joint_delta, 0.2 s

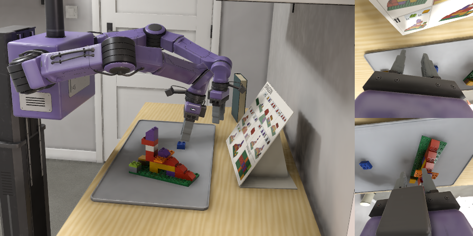R joints 108 9 60 74 -28 -94 73, 512 -25 139, -20 -3 -98, 15 -99 0, 42. L joints 103 37 60 72 82 87 -12, 606 268 112, 0 0 -100, -28 -96 0, 42. Torso joints 704. Base. Camera 688 -1427 655, -14 94 -31, 99 15 3

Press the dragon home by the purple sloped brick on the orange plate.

R549597457657465595604500 B500500500
